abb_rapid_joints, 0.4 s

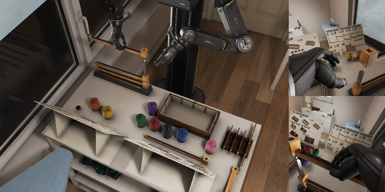R joints 64 76 -91 140 27 -44 96, 404 -162 312, 4 46 -89, 100 -1 4, 11, tips 13 26 104, 19 50 105, 5 50 105, -9 36 47, -18 35 43. L joints 20 44 -46 137 24 -66 79, 403 50 308, 1 -57 -82, -100 -1 -1, 42, tips 13 -12 105, 20 -67 105, 5 -67 105, -9 -34 55, -18 -32 50. Torso joints 939. Base. Camera 1419 540 1463, -53 -31 -79, -46 89 -4
T_ROB_R: MoveAbsJ [63.5,76.0,-91.2,139.7,26.5,-44.2,95.9], vmax, fine, tool0;
T_ROB_R: g_MoveTo 11.1;
T_ROB_R: Set_thumb [12.8,26.0,104.1];
T_ROB_R: Set_index [19.1,49.8,105.0];
T_ROB_R: Set_middle [5.2,49.6,105.3];
T_ROB_R: Set_ring [-8.6,35.6,46.8];
T_ROB_R: Set_little [-18.1,34.6,42.9];
T_ROB_L: MoveAbsJ [19.8,43.9,-45.7,137.2,23.9,-66.3,79.3], vmax, fine, tool0;
T_ROB_L: g_MoveTo 42.5;
T_ROB_L: Set_thumb [12.9,-11.8,104.6];
T_ROB_L: Set_index [19.9,-66.9,105.1];
T_ROB_L: Set_middle [5.4,-66.9,105.2];
T_ROB_L: Set_ring [-8.6,-33.7,55.4];
T_ROB_L: Set_little [-18.3,-32.3,49.6];
Set_torso [939.1];
Set_base [0.0,0.0,0.0];

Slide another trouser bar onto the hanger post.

T_ROB_R: MoveAbsJ [62.2,73.2,-95.1,138.6,16.8,-46.8,100.6], vmax, fine, tool0;
T_ROB_R: g_MoveTo 0.0;
T_ROB_R: Set_thumb [14.6,41.9,98.2];
T_ROB_R: Set_index [18.1,42.1,102.2];
T_ROB_R: Set_middle [5.1,42.3,102.1];
T_ROB_R: Set_ring [-8.9,35.0,47.4];
T_ROB_R: Set_little [-17.7,34.6,42.9];
T_ROB_L: MoveAbsJ [20.8,35.0,-51.7,132.3,15.9,-68.5,80.1], vmax, fine, tool0;
T_ROB_L: g_MoveTo 42.8;
T_ROB_L: Set_thumb [12.9,-11.9,104.6];
T_ROB_L: Set_index [19.9,-67.3,105.1];
T_ROB_L: Set_ring [-8.6,-33.5,55.0];
T_ROB_L: Set_little [-18.0,-32.4,49.6];
Set_torso [938.2];
Set_base [0.0,0.1,0.0];
